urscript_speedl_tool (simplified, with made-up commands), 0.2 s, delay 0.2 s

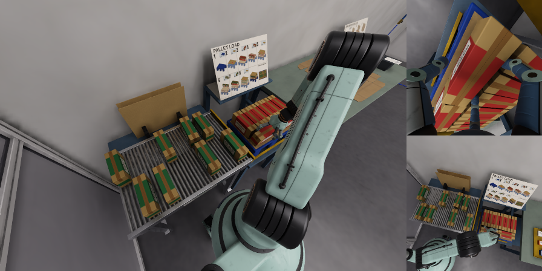R 394 688 522, -13 97 20, -52 -24 82, 105, tips 0 -61 147, 50 33 146, -51 32 146. Base. Head -31 55. Camera 748, 0 82 57, 100 0 0

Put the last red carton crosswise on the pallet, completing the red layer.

speedl(in_tool([-0.001, 0.047, -0.041, 0.39, 0.01, 0.00]), a=5)
rq_move(64)
set_thumb([0.000, 0.000, 0.000])
set_index([-0.022, -0.015, 0.004])
set_middle([0.036, -0.015, 0.004])
set_base([0.000, 0.000, 0.00])
set_head([0.00, 0.00])
